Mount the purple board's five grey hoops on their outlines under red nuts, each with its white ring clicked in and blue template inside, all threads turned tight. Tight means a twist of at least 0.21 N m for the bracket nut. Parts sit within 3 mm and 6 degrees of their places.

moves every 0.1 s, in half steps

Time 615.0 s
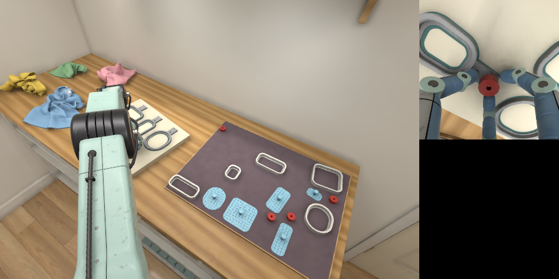C547 R428672395499600500547500588035t500475647i522513647m478513647e457580319

R500500500500386500500
R500500500500384500500
R500500500500384500500
R500500500501386502500
R500500500501384502500
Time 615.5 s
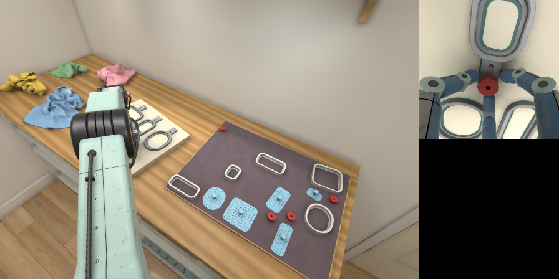C547 R428672395499600500443499582035t500475647i522513647m478513647e457580319

R500500500500384500500
R500500500500384500500
R500500500502384499500
R500500500502384499500
R500500500500386500500
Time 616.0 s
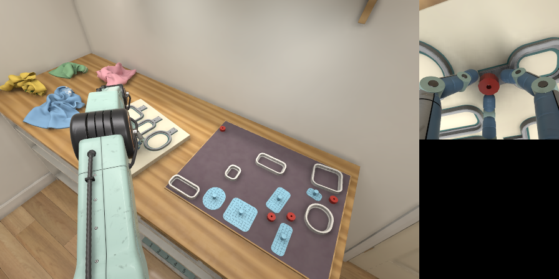C547 R428672395500600500401500486035t500475647i522513647m478513647e457580319

R500500500500386500500
R500500500500386500500
R500500500500384500500
R500500500501386502500t500506500i495497500m504497500
R500500500501384502500
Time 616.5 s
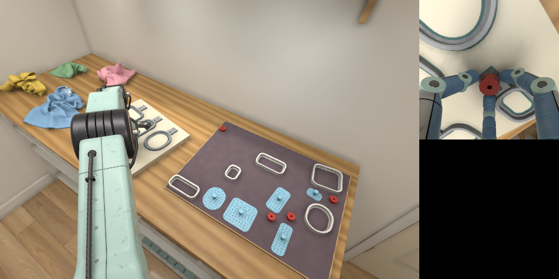C547 R428672395499600500467500406031t500477647i520512647m479512647e457580319

R500500500500402500500t500506500i495497500m504497500
R500500500500448500500t500506500i495497500m505498500
R500500500500504500500t500501500i499499500m505498500
R500500500500562500500i500499499m505498500
R500500500500598500500t500507497i491494496m506496497
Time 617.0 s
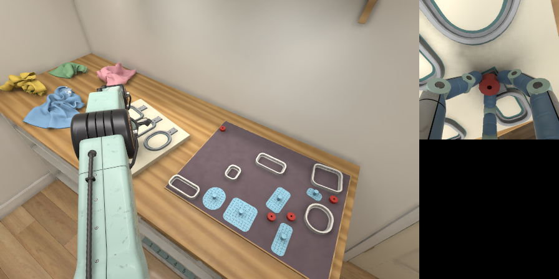C547 R428672395499600500470500405024t500480647i518511647m484511647e457580319

R500500500500610500500t500514494i483490491m513490492
R500500500499612498500t500520490i476487486m519485486
R500500500499614498500t500520490
R500500500500614500500
R500500500500614500500i479487487
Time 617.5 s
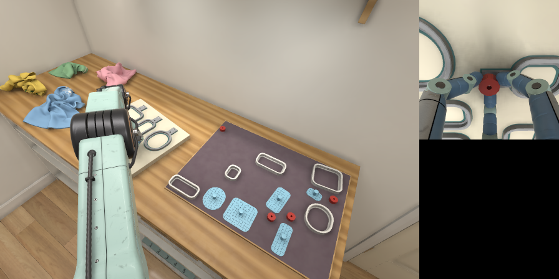C547 R428672395500600500402500481020t500482647i515510647m486510646e457580319

R500500500500614500500
R500500500500612500500m517485487
R500500500498612501500
R500500500498614501500
R500500500500612500500
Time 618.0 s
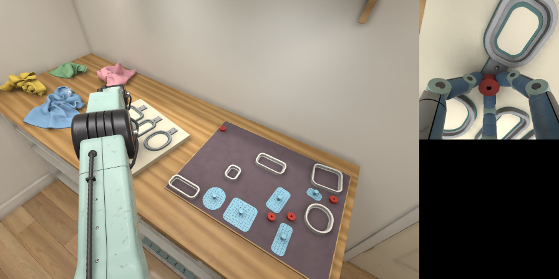C547 R429672395499600500436500577020t500482647i515510646m485510646e457580319

R499500498500612500500
R499500498500612500500
R500500500500612500500i481486488m518484487
R500500500500594500500
R498500501500552500500t500518491i482487489m516484489
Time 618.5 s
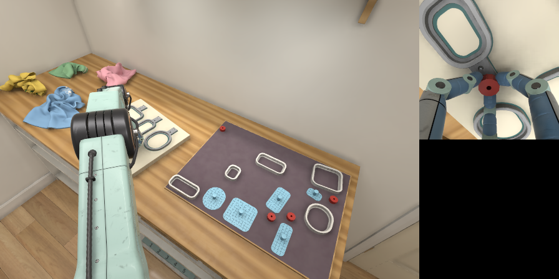C547 R429672395499600500526500597020t500482647i516509646m485510646e457580319

hold
Rt500519490i480488488m517483488
Rm517482488
R497498499500506500500m516482488
R497498499500518500500
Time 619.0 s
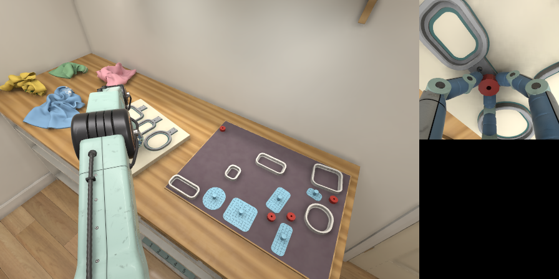C547 R429672395499600500532500595020t500482647i515510646m485510646e457580319

R497500499500528500500
R497500499500532500500
R497498499500532500500
R497500499500532500500m516481487
R497500499500532500500
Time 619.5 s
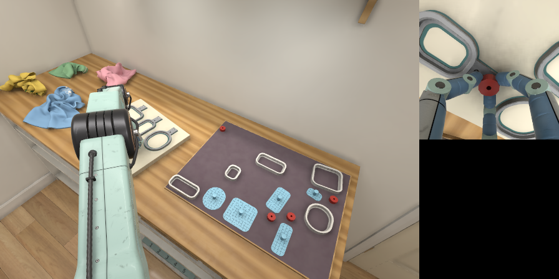C547 R429672395499600500558501582020t500482647i515510646m485510646e457580319

R497498499500532500500
R497498499500532500500
R497500499500532500500
R497500499500532500500
R497498499500532500500
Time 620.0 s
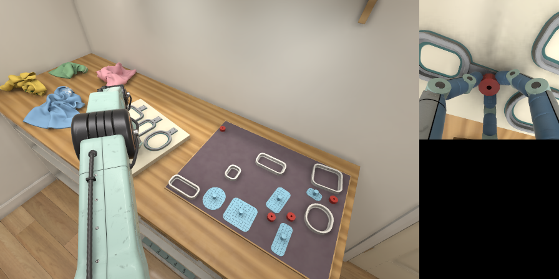C547 R429672395499600500579501561020t500482647i517508647m485510646e457580319

R497498502500530500500i479490488m515479487
R497500502500522500500i477490487m515483488
R498500504502514499500m517489490
R498500504503512501500
R498500504501512502500i476490487m517491490
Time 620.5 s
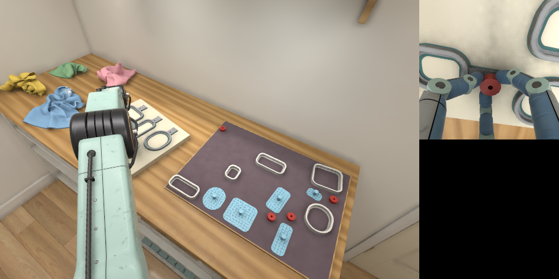C547 R428672395499600500588500547020t500483646i518508647m483504645e457579319

R498500504500512500500
R498500504500512500500
R499500506500512500500
R501500504500512500500i475491487m518490490
R501500504500512500500
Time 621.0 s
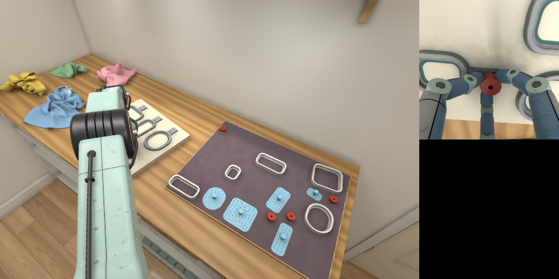C547 R428672395500600499593501537020t500483646i519508647m484505645e457580319

R499500506501512502500
R499500506501512502500
R501500504500510500500i474492486m518489489
R501500504502510499500
R501500504502512499500i473493486m518489489
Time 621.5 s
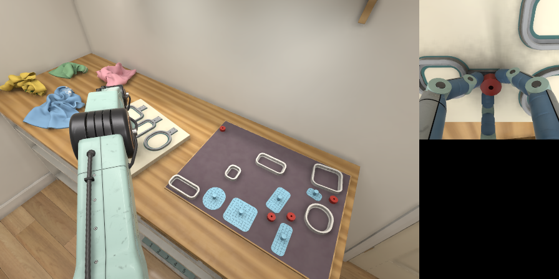C547 R428672395500600500596500528020t500483646i519507647m484507646e457579319

R501500504500512500500
R501500504500512500500
R502500503500512500500i473495486m519487488
R502500503500514500500
R504500502500522500500
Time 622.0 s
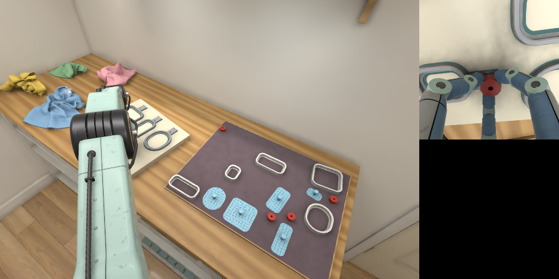C547 R428672395500600500599500516020t500484646i518506647m483509646e456580319

R504500502500530500500t501517492i473497487
R504500502500532500500
R504500502500532500500t501516492i471500486m518483488
R504500502502534499500
R504500502502530499500t501516492i469503486m517480488
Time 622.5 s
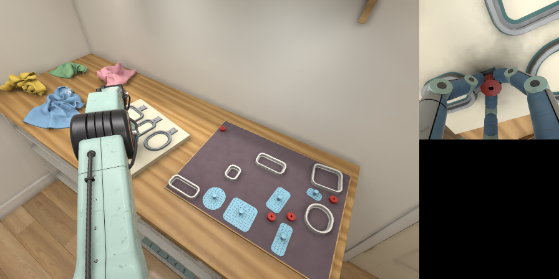C547 R428672395500600500599500486020t500485646i519504646m485513646e456580319

R504500502500522500500
R503500501500516500500t501515492m516478487
R500500500500496500500
hold
Rt501515492m516477486
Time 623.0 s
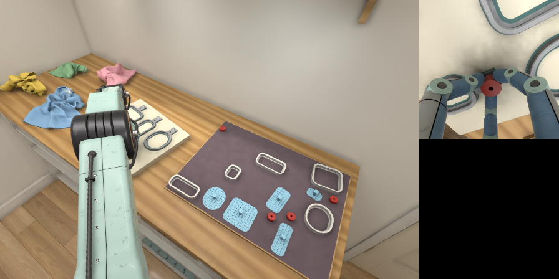C547 R428672395499600499599500484020t500485646i518505647m484512646e456581319

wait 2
Rt501510495i479501491m513486491
Rt500502499i495501499m503496499
Rt500498500i501501500m499501500
Rt500496500i503502500m497501500
Rt500493500i505505500m494502500
Rt500490500i505508499m492502500
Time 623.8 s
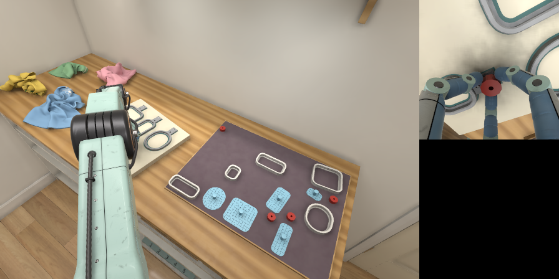C547 R428672395500600499599500483027t500481646i522506647m482514646e456580319

Rt500493500i503508499m495500500
Ri501505500m498499500
R500494500i499502500
R500480500
R504460499m501499500
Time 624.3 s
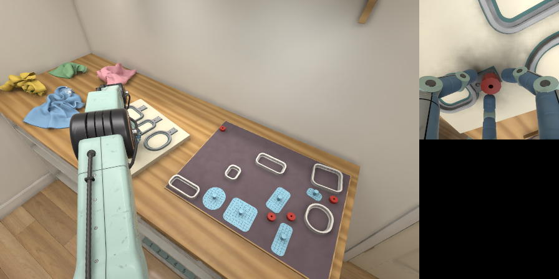C547 R428670395499600500599500483037t500474646i524513646m477514646e456579319

R512436497500496500500t500505498i493496497m507495497
R533426492500492500500t500501500i498499499m502498499
R573442482502482499500t500507498i491495496m509495496
R606466471502474499500t500498501i501501501m499501501
R621484469502472499500t500498501i503502502m496502502
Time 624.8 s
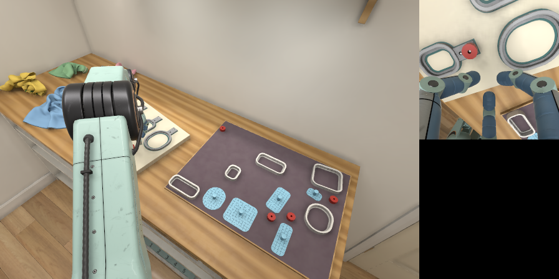C547 R443655391500600501600500496024t500478645i517510644m483510644e466559314

R621494469501470497500t500496502
R621498469501470497500
R621500469501470497500
R623500467501470497500
R621500469501470497500
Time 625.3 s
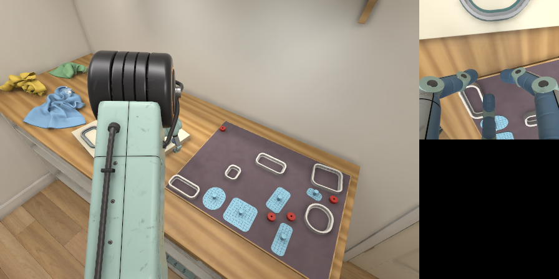C547 R476655382501600503597499524035t500474647i522513646m478513646e483545308

R623500467501470497500
R621500469501470497500
R621498469501470497500
R621500469499470496500
R623500467501470494500
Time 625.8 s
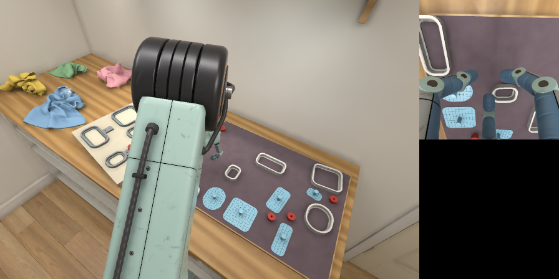C547 R511655373502600504586496551035t500474647i522513646m478513646e499539303

R621500469502472496500
R623500467501470497500
R621500469499470496500
R621500469499470496500
R621500469499470496500
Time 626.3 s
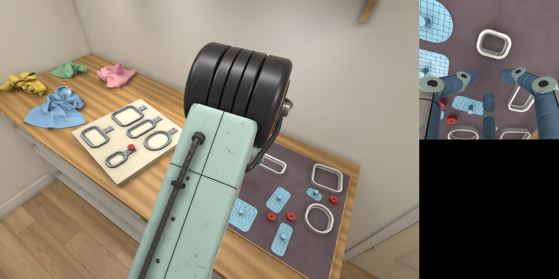C547 R544655364503600506568493573035t500474647i522513646m478513646e515539298

R623502467501470494500
R623502467502470496500
R621500469502470496500
R623500467501470494500
R621500469499470496500
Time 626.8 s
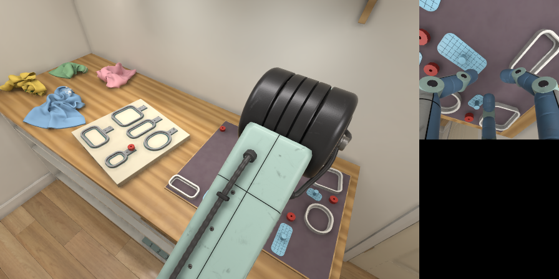C547 R578655355504600509544490589035t500474647i522513646m478513646e532545293

R621502469499472496500
R621502469501472494500
R620506470501470494500
R618516468500470493500
R608530470500474493500
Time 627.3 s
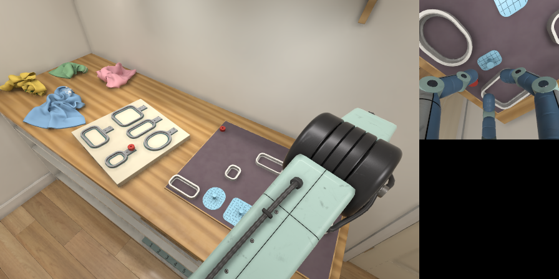C547 R611656346505599510517489598035t500474647i522513646m478513646e548559288

R582548478501480494500
R551558487501488497500
R525550495501494497500
R507534500
R500514500
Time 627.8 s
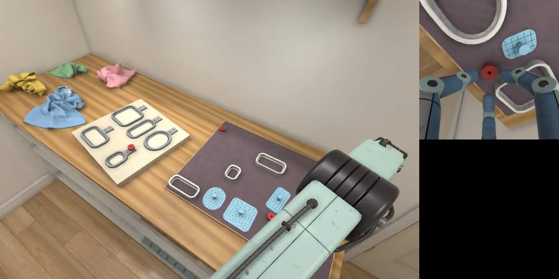C547 R624668342506599511506489599035t500474647i522513646m478513646e557574287

hold
hold
R502512506
R504526509498498501500
R503534508
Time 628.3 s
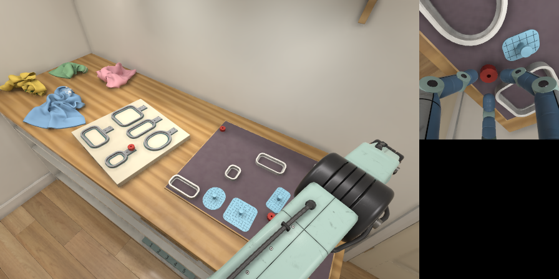C547 R625671343506599510505489599035t500474647i522513646m478513646e557577288

R502532503
R500524500
R499516498
hold
R500504500
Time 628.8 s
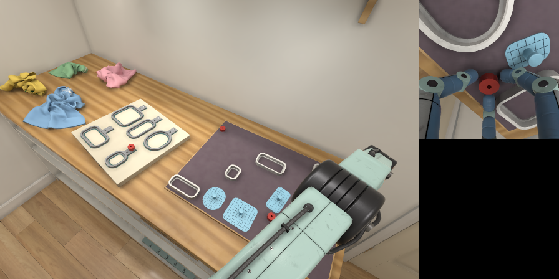C547 R625677343506599510505490599035t500474647i522513646m478513646e558581289

hold
Rt500505500i496498500m504498500
hold
Rt500505500i496498500m504498500
Rt500505500i496498500m504498500
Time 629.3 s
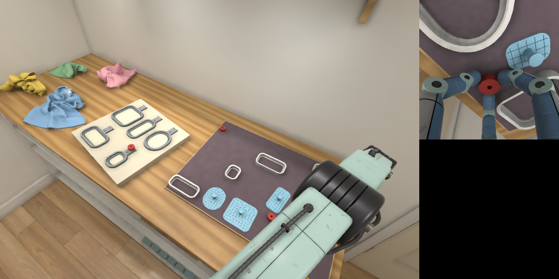C547 R625677343506599510505490599027t500479647i519511646m481511647e558582289

Rt500505500i496498500m504498500
Rt500506500i496498500m504498500
Rt500503498i497498498m504498498
Rt500508496i490494495m510494495
Rt500512493i485491491m516491491
Rt500513494i484490491m516491491
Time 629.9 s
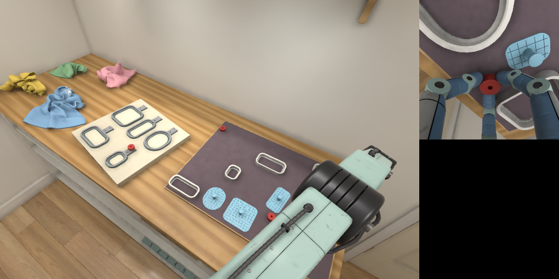C547 R625677343506599510505490599022t500482646i517510646m484509646e558582289

hold
hold
R500484500
R500466500
R500448500
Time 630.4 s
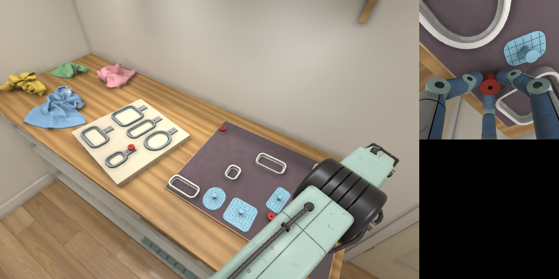C547 R625674343506599510505490599021t500482646i517510646m484509646e557579288

R500436500
R501442502
R500460500
R502480499
hold
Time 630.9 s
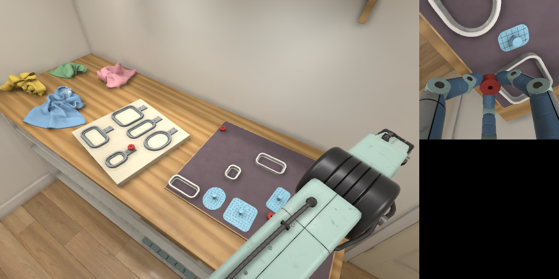C547 R625661343506599510505490599021t500482646i517510646m484509646e556572287

hold
hold
hold
B500502500
B500506500
B500510500
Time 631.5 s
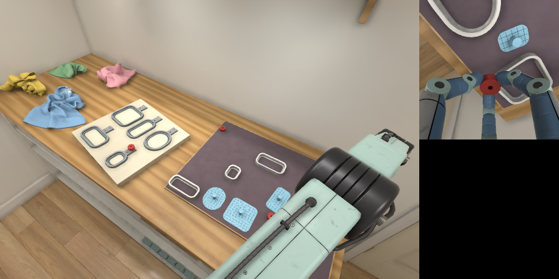C547 R624662344506599510505490599021t500482646i517510646m484509646e555572288

B500514500
Ri484490491m515493492 B500518500
B500521500
B500524500
B501528500
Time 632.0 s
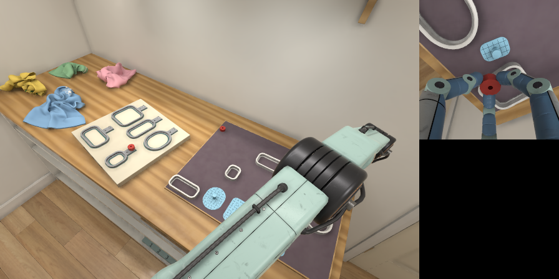C547 R616662349506599510505490599021t500482646i517509646m484509646e546572293

B501531501
B500533501
B500534500
B500536500
B500537500
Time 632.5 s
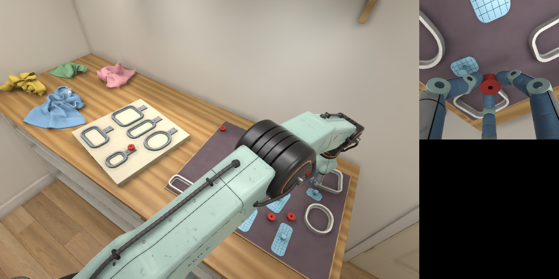C547 R600662359506599510505490599021t500482646i517509646m484509646e531572303

B501537500
B501537500
B500537500
B500536500
B500536501
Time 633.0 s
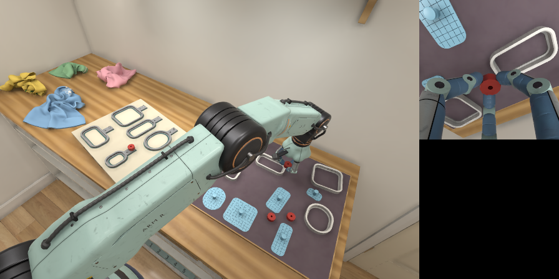C547 R583662370506599510505490599021t500482646i517509646m484509646e514572314

Ri483491491 B500534501
B500532500
R500500500 B501529500
B501526500
B500523500
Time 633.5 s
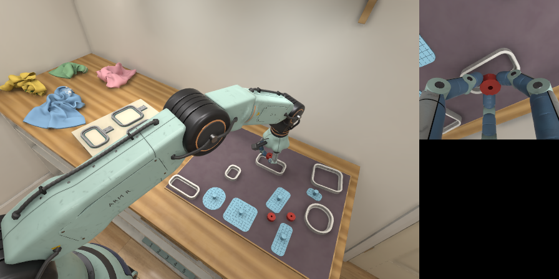C547 R568661380506599510505490599021t500482646i517510646m484509646e499572324

B500520500
B500516500
B500513500
B500509500
B500504500
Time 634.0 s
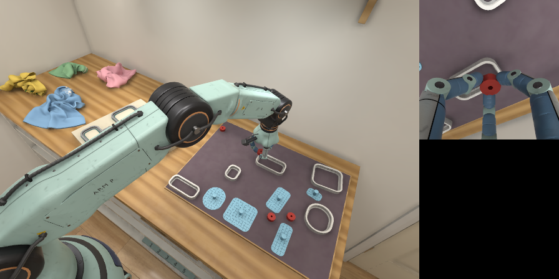C547 R561661385506599510505490599021t500482646i517510646m484509646e492572328

hold
hold
hold
hold
R489488505500492500500
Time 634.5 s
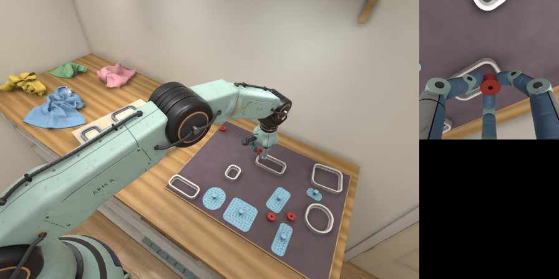C547 R561661384506599510505490599021t500482646i517510646m484509646e492572328

R476476511497482499500
R449474525496462498500
R424482537493442497500
R405488545492428498500
R392494551492418498500
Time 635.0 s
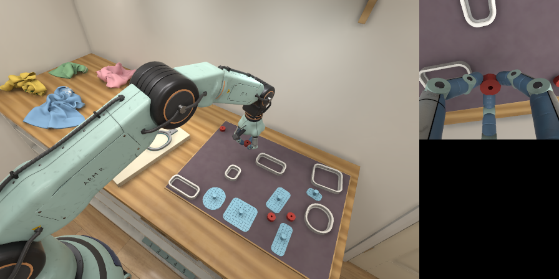C547 R545656392504600508463494593021t500482646i517510646m484509646e484562332

R388498552493416500500
R388500552493416500500
R391500552496416501500
R391498552496416501500t501511495i483490490m515494493
R389500551494416502500
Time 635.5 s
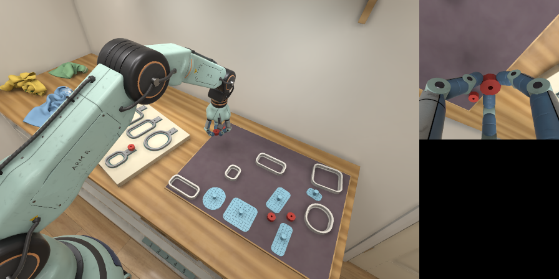C547 R514656407501600504407499537021t500482646i517510646m484509646e469556341

R388500552495416503500
R391500552498416504500
R392502551498416504500
R391506552497416507500
R394516550499418506500
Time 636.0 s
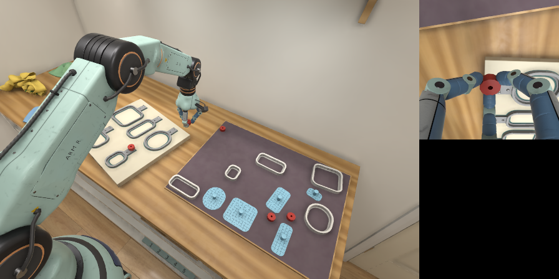C547 R483657421496600499409496458021t500482646i517510646m484510646e455558350

R414534541501434504500
R439548527501454504500
R468548514501476504500
R491536504
R500518500
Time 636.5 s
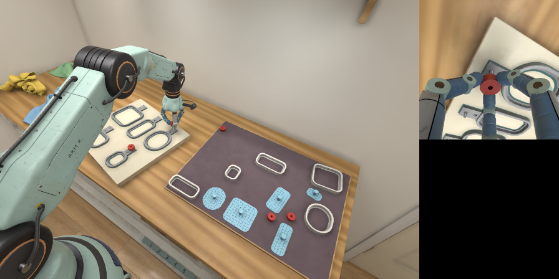C547 R469667428494600497431494428021t500482646i517510646m484510646e449567356

hold
hold
R499500496502500499500
R497500492
R496498493502500499500
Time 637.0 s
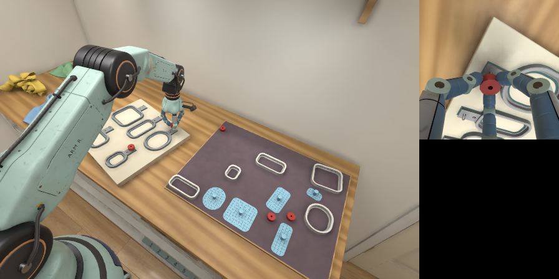C547 R469668427495600498431495428021t500482646i517510646m484510646e449566356

hold
R500508500
R500516500
R500516500
R500512500
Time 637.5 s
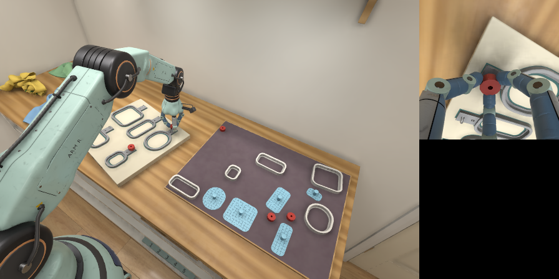C547 R469670427495600498431495428021t500482646i517509646m484510646e449566356

hold
hold
R500502500500548500500
R500502500500596500500t501512495i482492491
R499502498498612501500
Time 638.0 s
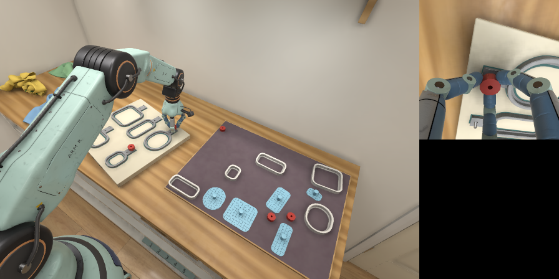C547 R469671427495600500410495456021t500482646i517509646m485510646e449566356

R499502498498614501500
R499502498498614501500
R499502498500614500500
R499502498497614499500t501512494i481492490m513493493
R497502499498614501500
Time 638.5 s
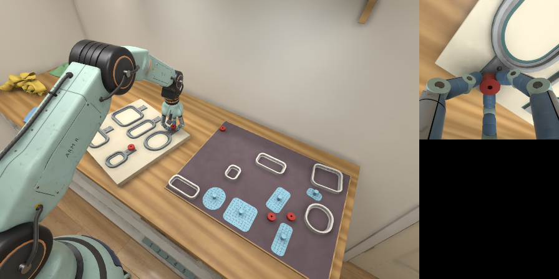C547 R469671427496600504420495559021t500482646i517509646m485509646e449563354

R497502499500612500500
R497502499498614501500
R497502499498614501500
R497502499498614501500
R497502502500614500500
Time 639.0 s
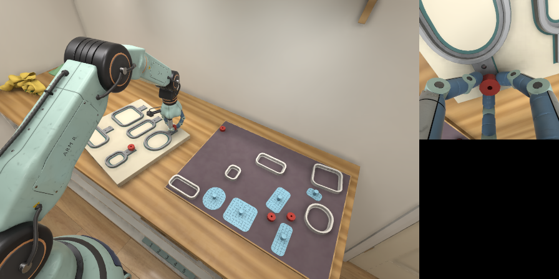C547 R469671426501600505514495599021t500482646i516510646m484509646e448561354

R497502502499612498500
R498502501498612501500
R498502501498614501500
R498502501498614501500
R498502501500614500500
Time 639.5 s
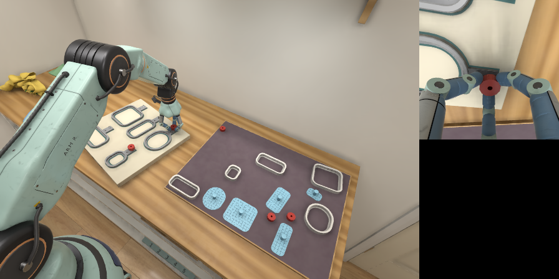C547 R469671427504600500594496534021t500482646i516510646m484509646e446563356

R498502501500612500500
R498502501500614500500
R498502501500614500500
R498502501498612501500t501511495i483490490m515494493
R499502503498614501500
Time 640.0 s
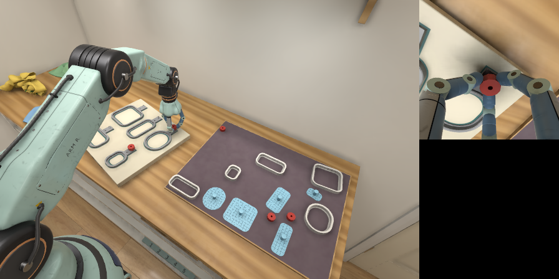C547 R468671427502600496574496433021t500482646i516510646m484509646e447567357

R501502502500614500500
R500502500500614500500
R500502500500606500500
R500502500500564500500
R500502500500522500500
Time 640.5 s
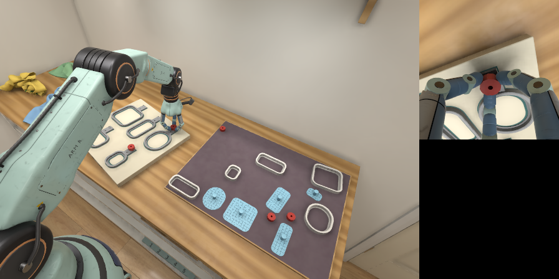C547 R469671427498600496491496400021t500482646i517509646m485510645e448568357

Rt501511495i482492490m513493494
hold
Rt501508496i486494493m510495495
Rt500503499i495498498m504498499
Rt500499500i501500500m499501500
Rt500497500i503501500m497502500
Rt500496500i504502500m496503500
